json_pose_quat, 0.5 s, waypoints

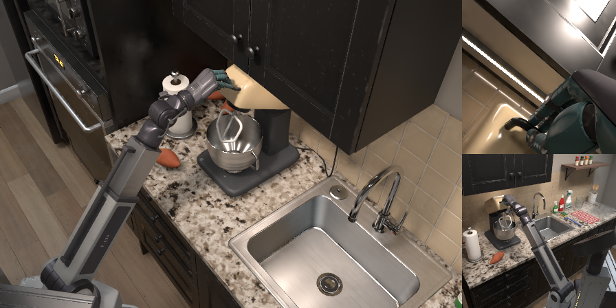R 566 -425 1339, 62 -62 -48, 34 -35 88, 3, tips 15 41 120, 21 59 122, 4 60 124, -12 58 118, -28 56 107. Camera -648 -612 2321, 68 9 -73, 14 -99 0
{"arm": {"position": [0.566, -0.425, 1.339], "rotation": [0.470, 0.797, 0.326, 0.196], "gripper": 0.003, "thumb": [0.015, 0.041, 0.120], "index": [0.021, 0.059, 0.122], "middle": [0.004, 0.060, 0.124], "ring": [-0.012, 0.058, 0.118], "little": [-0.028, 0.056, 0.107]}}

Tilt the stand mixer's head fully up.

{"arm": {"position": [0.569, -0.428, 1.344], "rotation": [0.475, 0.794, 0.324, 0.199], "gripper": 0.008, "thumb": [0.015, 0.039, 0.120], "index": [0.021, 0.061, 0.122], "middle": [0.004, 0.062, 0.123], "ring": [-0.012, 0.060, 0.118], "little": [-0.028, 0.058, 0.107]}}
